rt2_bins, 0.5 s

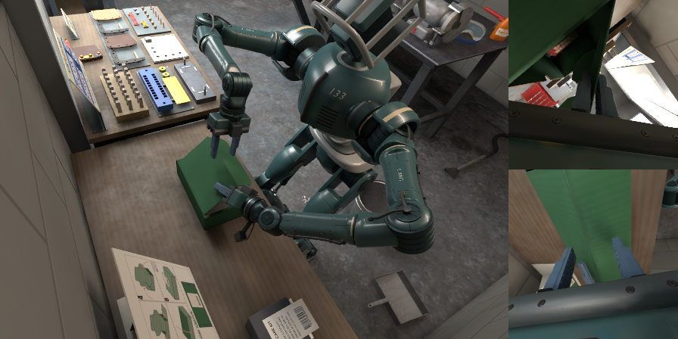R 430 -7 954, 22 19 -96, -97 3 -22, 53. L 476 75 905, 24 -91 -34, 64 -12 76, 8. Base. Camera 740 542 1647, -40 -50 -77, -86 49 13

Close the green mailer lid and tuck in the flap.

0 124 127 118 128 101 127 132 129 128 129 127 131 128 255 128 128 128
